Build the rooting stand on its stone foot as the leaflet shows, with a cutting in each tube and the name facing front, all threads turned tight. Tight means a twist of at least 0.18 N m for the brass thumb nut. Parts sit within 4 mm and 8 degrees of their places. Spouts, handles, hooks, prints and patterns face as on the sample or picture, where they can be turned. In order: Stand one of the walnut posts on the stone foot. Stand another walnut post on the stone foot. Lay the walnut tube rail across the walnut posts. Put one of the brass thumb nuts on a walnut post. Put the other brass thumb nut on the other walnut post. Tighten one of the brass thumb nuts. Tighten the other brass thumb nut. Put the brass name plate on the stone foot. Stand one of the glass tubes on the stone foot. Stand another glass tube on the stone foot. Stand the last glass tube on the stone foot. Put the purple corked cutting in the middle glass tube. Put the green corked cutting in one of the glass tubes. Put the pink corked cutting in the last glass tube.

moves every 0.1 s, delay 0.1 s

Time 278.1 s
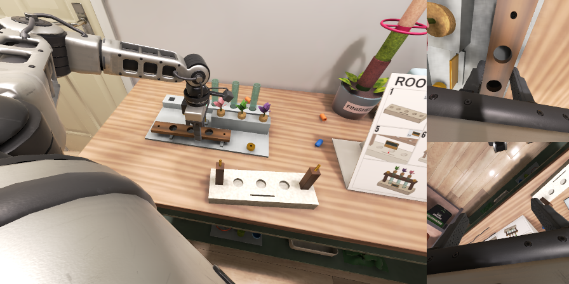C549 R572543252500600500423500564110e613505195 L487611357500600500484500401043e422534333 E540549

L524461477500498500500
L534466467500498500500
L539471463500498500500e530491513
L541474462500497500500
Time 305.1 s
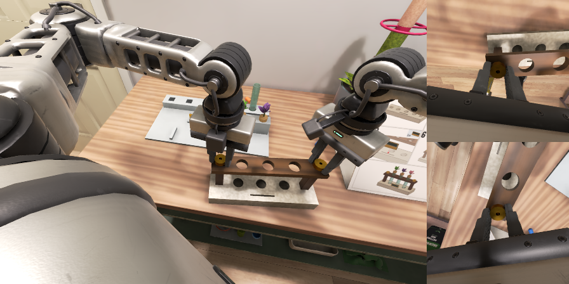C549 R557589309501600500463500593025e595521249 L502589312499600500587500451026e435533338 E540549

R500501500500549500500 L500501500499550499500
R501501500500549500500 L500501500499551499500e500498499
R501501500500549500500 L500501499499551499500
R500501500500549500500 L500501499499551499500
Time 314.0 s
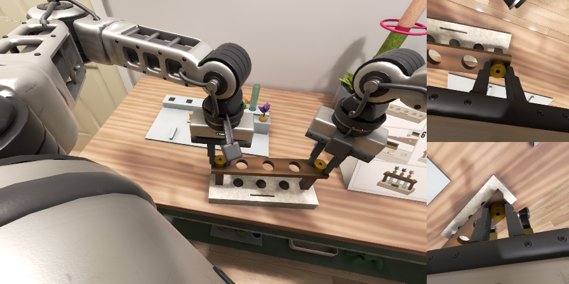C549 R557589309500600500568500427026e593515250 L502589312500600500405500531026e434532338 E540549

R500501499500554500500 L500501500499555500500
R500501500499555500500 L500501500499554500500e501497500
R500501500499553500500 L500501499499553500500
R500501500499545500500 L500501499499545500500
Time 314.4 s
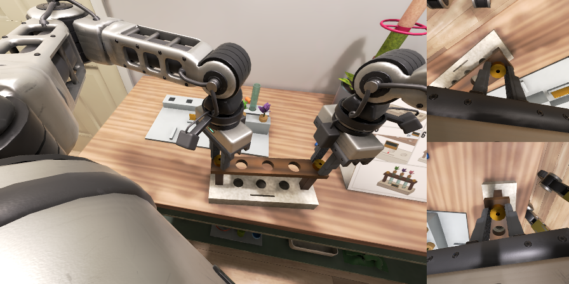C549 R557589309500600500502500400026e592513250 L501589312500600500449500586026e434531338 E540549

R500501500500534500500 L500501499499534500500
R500501500500519500500 L500501499499519500500
hold
L500501499499501500500
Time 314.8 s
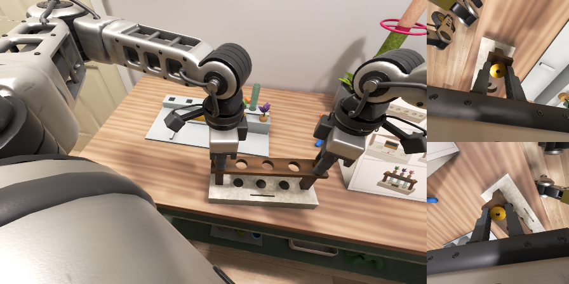C549 R557589309500600500452500412026e591511250 L501589312499600500499500600026e435531338 E540549

hold
R500501500500500500510 L500501499499500500510
L500501499499499500509
R500500500500499500500
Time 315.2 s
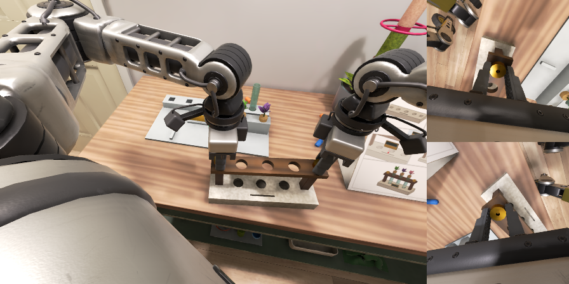C549 R557589309500600500451500413036e591511250 L501589312499600500500500600036e435531338 E540549

hold
R500500500500498500500
R500499500500492500500 L500499501500493500500
R500499500500483500500 L500499501500484500500
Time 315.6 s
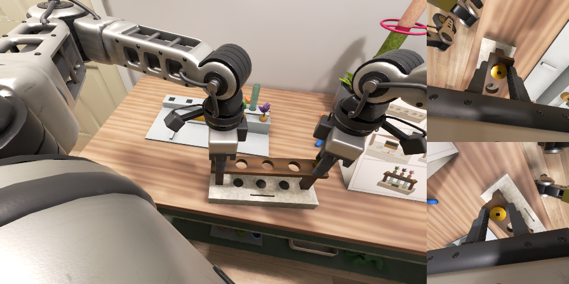C549 R557589309500600500452500412036e591511250 L501589312499600500499500600035e435531338 E540549

R500499500500467500500 L500499500500469500500
R500500500500453500500 L500500500500457500500e500497500
R500500500500447500500 L500500500500452500500
R500500500500446500500 L500500500500450500500
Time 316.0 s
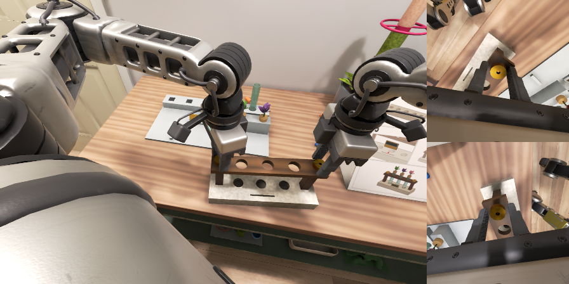C549 R557589309500600500508500400036e592514250 L501589312499600499449500586035e434531338 E540549

R500500501500446500500e501503500 L500500500500450500500
R500501500500446500500 L500500500500450500500
R500500500500445500500 L500500500500450500500
R500500500500445500500 L500500500500450501500
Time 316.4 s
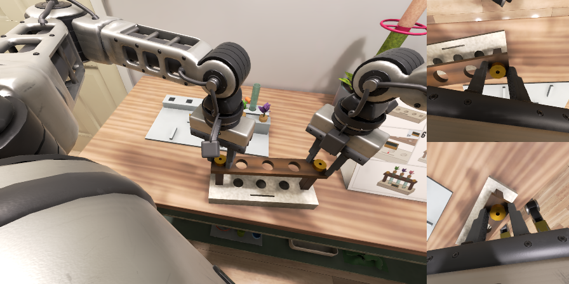C549 R557589309500600500579499439036e593516250 L501589312500600499403500526035e434532338 E540549

R500500500500446500500 L500500500501450501500
R500500500500446500500 L500500500501451500500e501499500
R500500500500446500500 L500500500500451500500
R500500500500446501500 L500500500500450500500
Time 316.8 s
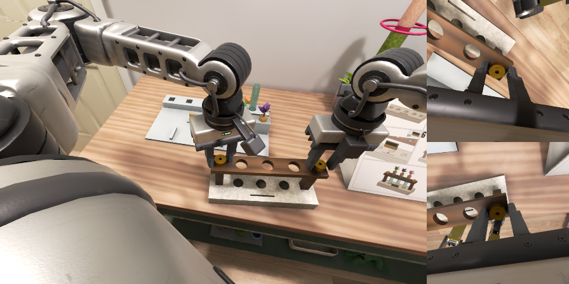C549 R557589309501600500598499518036e594519250 L501589312499600500412499452035e434532338 E540549

R500500500500445501500 L500500500500450500500
R501500500500445500500 L500500500500450500500e499498500
R500500500500446500500e500500500 L500500500500450500500
R500501500500446500500 L500500500500450500500
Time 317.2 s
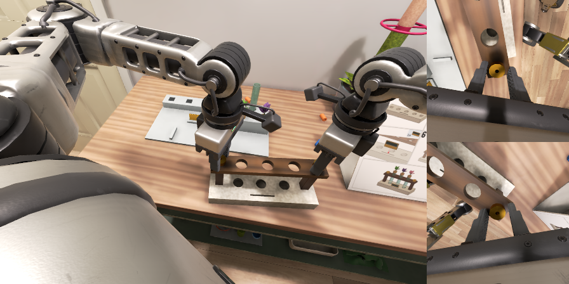C549 R557588309500600500553500585036e594520249 L501589312500600499470499405035e434531338 E540549

R500500500500445500500 L500501500500450501500
R500500500500446500500 L500500500500450501500
R500500500500446500500 L501500500501451500500
R499500500500445501500 L500500499501451500500
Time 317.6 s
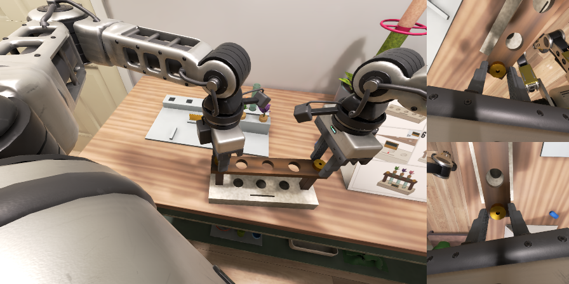C549 R557589309501600500473500596036e595522249 L501589312500600499544499410035e434533338 E540549

R500500500500445500500 L500500500500450500500
R501500500500446500500 L500500500500450500500e499500500
R500500500500446500500 L500500500500450501500
R500500500500447500500 L500500500500452501500
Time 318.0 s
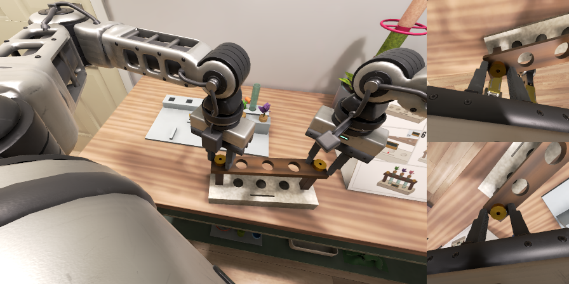C549 R557589309500600500410500544036e595524249 L501589312500600500594500466035e434533338 E540549

R500500500500455500500 L500500500500459500500
R500500500500466500500 L500500500500468500500
R500500500500481500500 L500500500500482500500
hold
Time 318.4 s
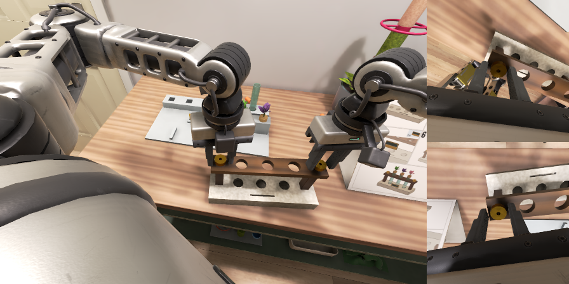C549 R557589309500600500401500485036e595525249 L501589312500600499598500521035e434534338 E540549

hold
R500500500500500500486 L500500500500501500487
hold
hold
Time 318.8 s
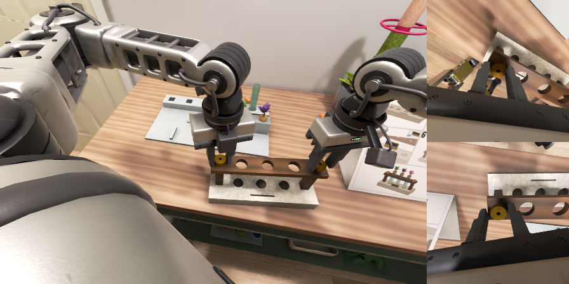C549 R557589309500600500401500483027e595525249 L502589312500600499597500523025e434534338 E540549

hold
R500501500500502500494 L500500500500501500495
R500501500500508500500 L500501500500507500500e502496500
R500502500500517500500 L500502500500516500500
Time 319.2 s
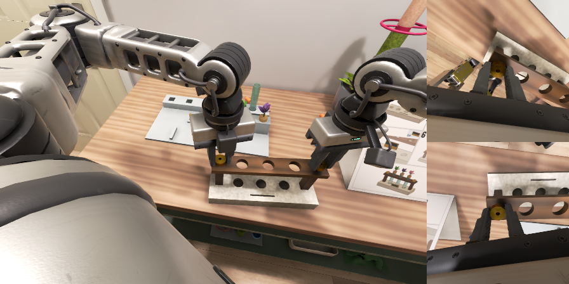C549 R557589309500600500401500488026e595525249 L502589312500600499598500518025e434533338 E540549

R500502500500533500500e499497501 L500502500500530500500
R500502500500547500500 L500502500500543500500
R500502500500553500500 L500502500500549500500
R500502500500555500500 L500502500499550500500
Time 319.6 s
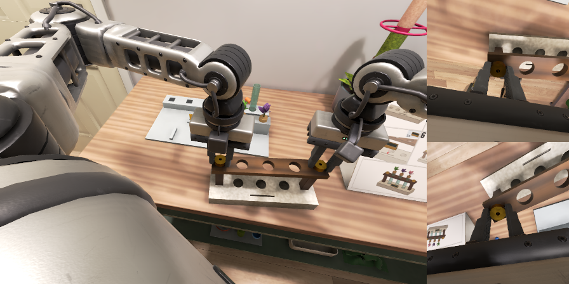C549 R557589309501600500413500550026e595524249 L501589312499600500592501461025e435533338 E540549

R500502500500555500500 L500502500499550499500
R500502501500555500500e499495500 L500502500499550499500
R500502501500555500500 L500502500499551499500e500497499
R500502500500555500500 L501501499499551500500
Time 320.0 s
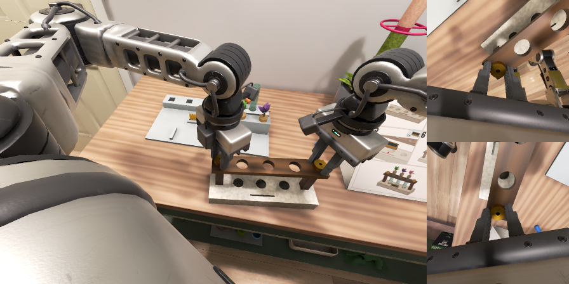C549 R557589309500600499479501598026e595522250 L501589312499600500539500408025e434533338 E540549

R501502500500555500500 L501501499499550500500
R501502500500555500500 L500501499499550499500
R501502500500555500500 L500501499498550499500
R500502500500555499500 L500501499498550500500
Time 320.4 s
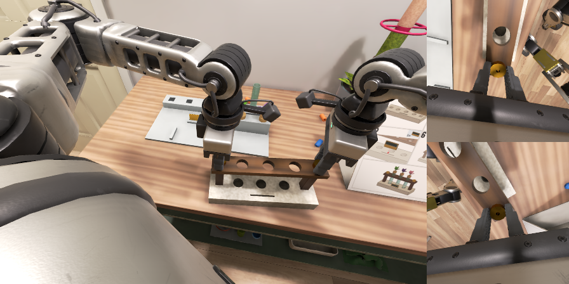C549 R557589309500600500549500587026e595521249 L501589312500600501474500404025e434532338 E540549

R501502500500555499500 L501501499499550500500e502498500
R501502500500555499500 L500501499499550500500
R501502500500555499500e498492500 L500501499499550500500
R501502500500555499500 L500501499499550500500
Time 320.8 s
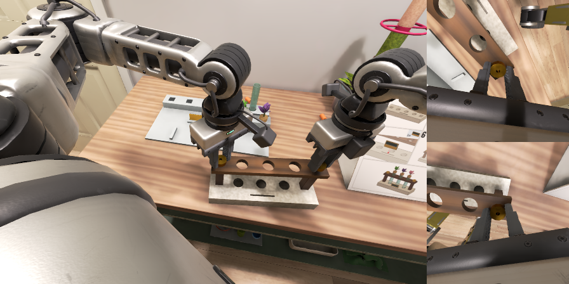C549 R557589309500600500598500522026e594520249 L501589312500600500414500449025e434532338 E540549

R501502500500555500500 L500501499499550500500
R501502499500555500500 L500501499499550501500e500497501
R500502499499555499500 L500501499499550501500
R500502500499554499500 L500501500499550500500
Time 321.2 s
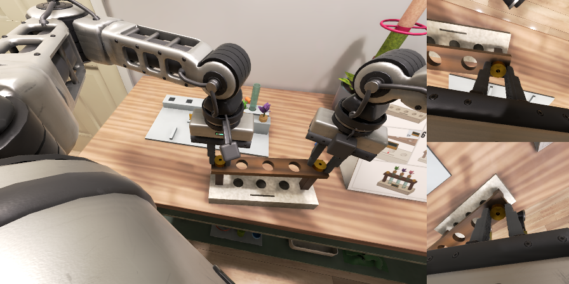C549 R557589309500600501582500442026e594517249 L502589312500600500403500523025e434532338 E540549

R500502499499554500500 L500501500499550500500
R501501499499555500500 L500501500499550500500
R500501499499555500500 L500501499499550500500e501498500
R500501499499553500500 L500501499499548500500
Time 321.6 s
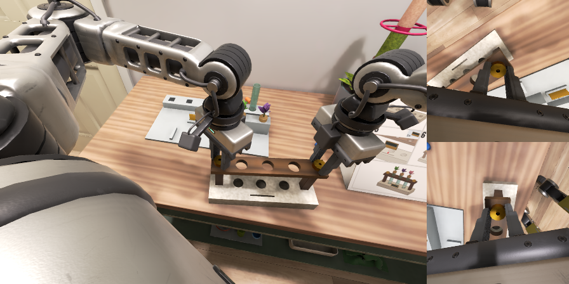C549 R557589309500600500502500400026e592514250 L502589312499600500454500589025e435531338 E540549

R500501499499545500500 L500501499499541500500
R500501499499534500500e495492502 L500501499499531499500
R500501500499519500500 L500501499499518499500
hold
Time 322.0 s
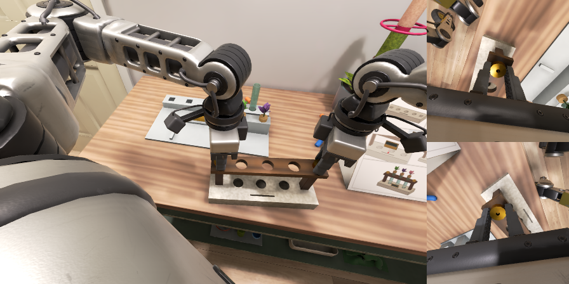C549 R557589309501600500454501411026e591511250 L501589312500600500498500600025e435531338 E540549

hold
R500501499500500500500 L500500500500500500500
hold
hold
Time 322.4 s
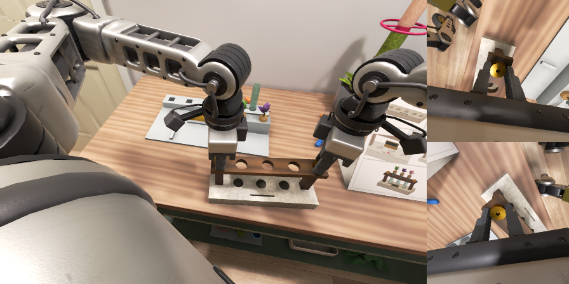C549 R557589309501600501451501413026e591510250 L501589312500600501501499600025e435531338 E540549

hold
R500501500499499500510 L500500500500500500510
R500501500499499500509
hold
R500500500500500500500
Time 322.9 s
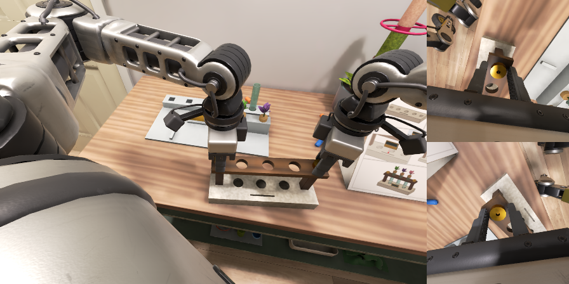C549 R557589309501600500452500412035e591511250 L501589312500600501501499600035e434531338 E540549

L500500500500499500500
R500499500500494500500 L500500500499493500500
R500499500500485500500 L500500500499485500500
R500499500500470500500 L500500500500470500500
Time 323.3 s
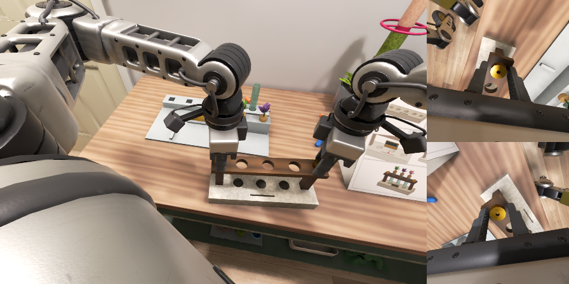C549 R557589309500600500458500409035e591511250 L501589312500600500493500600035e434531338 E540549

R500500500500455500500 L500500500500455500500
R500500500500448500500 L500500500500448500500
R500500500500446500500 L500500500500446500500e500498500
R500500500500446500500 L500500500500446501500
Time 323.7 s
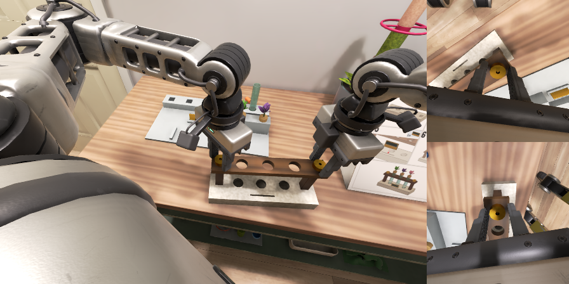C549 R557589309501600500534500406035e592514250 L501589312500600500424500565035e434531338 E540549

R500500500500446500500 L500500500500446501500
R500500501500446500500 L500500500500446500500
R500500501500446500500 L500500500500446500500
R500501500500446500500 L500500500500446500500
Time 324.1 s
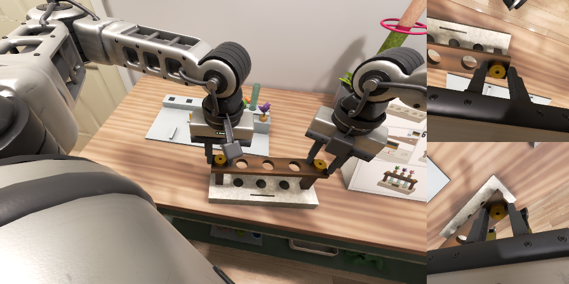C549 R557589309501600500588499452035e593516250 L501589312500600499400500499035e434532338 E540549

R501500500500446500500 L500500500501446500500e501498500
R500500500500446501500 L500500500501446500500
R500500500500446501500 L501500500500446500500
R500500500500446500500e501501499 L500500500500446500500
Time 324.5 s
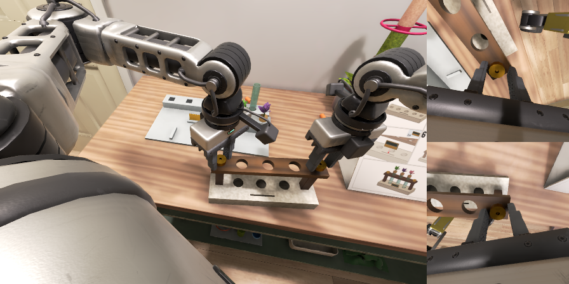C549 R557589309500600500595500533035e594519249 L501589312500600500433500426035e434532338 E540549

R500500500500446500500 L500500500500446500500
R500500500500446500500 L500500500500446500500
R500500500500446500500 L500500500500446501500
R500500500500446500500 L500500500500446501500e500498501
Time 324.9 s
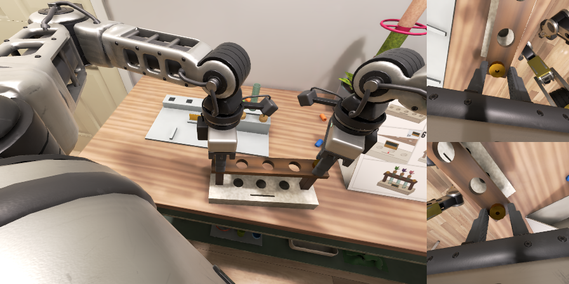C549 R557589309500600500530500595035e595521249 L501589312500600499520499402035e434534338 E540549

R500500500500446500500 L500501500500446500500
R500500500500446500500 L500500500501446500500
R500500500500446500500e501500499 L500500500500446500500
R500501500500446500500 L500500500500446500500
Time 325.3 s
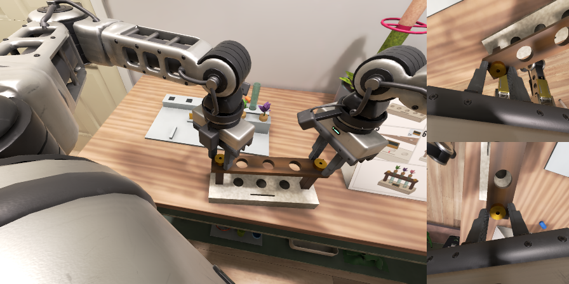C549 R557588309501600500459500591035e595522249 L502589312500600500580500440035e434533338 E540549

R500500500500447500500 L500500500500447501500
R500500500500454500500 L500500499500454501500
R500500500500463500500 L500500500500463500500
R500500500500478500500 L500500500500478500500
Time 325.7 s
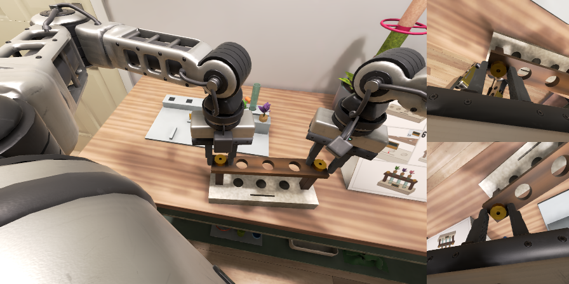C549 R557589309500600500408500540035e595523249 L501589312500600499600501509035e434534338 E540549

R500500500 L500500500500492500500
R500500500500499500500
R500500500500500500487 L500500500500500500487
hold
